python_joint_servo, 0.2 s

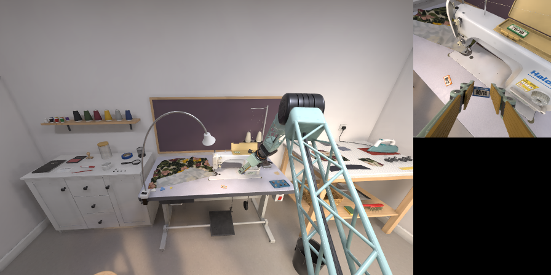R joints 17 55 84 -124 -30 -98, 1041 -167 140, 45 30 -84, 54 -84 -1, 49. Torso joints 154. Camera 73 204 860, 92 -6 -39, -6 -100 0
arm.servo_j([0.303, 0.967, 1.471, -2.156, -0.531, -1.702])
arm.gripper.move(0.049)
torso.move(0.154)

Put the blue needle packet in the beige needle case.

arm.servo_j([0.281, 0.905, 1.464, -2.309, -0.473, -1.393])
arm.gripper.move(0.044)
